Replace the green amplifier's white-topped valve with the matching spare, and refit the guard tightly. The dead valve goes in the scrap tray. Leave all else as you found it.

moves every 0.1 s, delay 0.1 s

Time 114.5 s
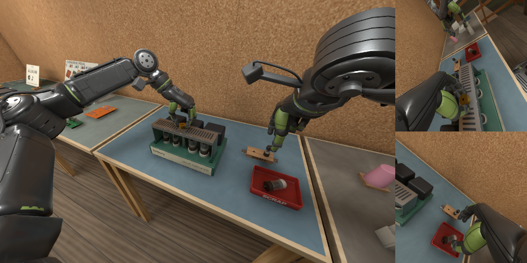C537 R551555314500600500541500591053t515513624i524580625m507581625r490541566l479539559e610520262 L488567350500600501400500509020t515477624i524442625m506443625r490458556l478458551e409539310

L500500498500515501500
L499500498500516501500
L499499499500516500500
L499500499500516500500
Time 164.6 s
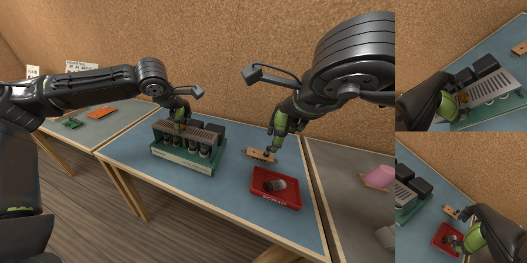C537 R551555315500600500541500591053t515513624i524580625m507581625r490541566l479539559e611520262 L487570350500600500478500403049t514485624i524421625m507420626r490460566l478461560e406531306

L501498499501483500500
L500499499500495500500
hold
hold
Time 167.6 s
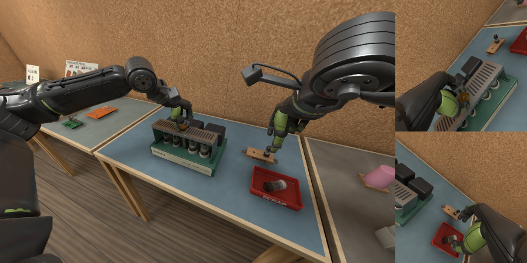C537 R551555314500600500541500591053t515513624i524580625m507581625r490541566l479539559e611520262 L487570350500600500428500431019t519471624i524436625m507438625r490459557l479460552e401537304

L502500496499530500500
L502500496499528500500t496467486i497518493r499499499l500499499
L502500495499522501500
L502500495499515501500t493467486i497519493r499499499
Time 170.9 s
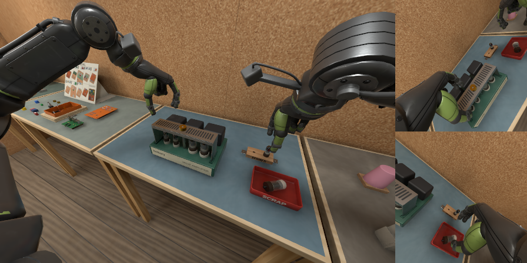C537 R551555315500600500541500591053t515513624i524580625m507581625r490541566l479539559e611520262 L475547343500600500427499432061t516491625i524415626m506415625r490460566l478461560e396532297

hold
hold
hold
hold
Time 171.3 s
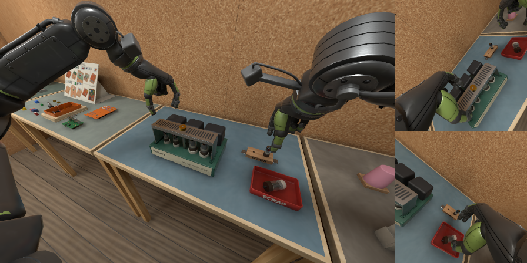C537 R551555315500600500541500591053t515513624i524580625m507581625r490541566l479539559e611520262 L475547343500600500427499432061t516491625i524415626m506415625r490460566l478461560e396532297

done
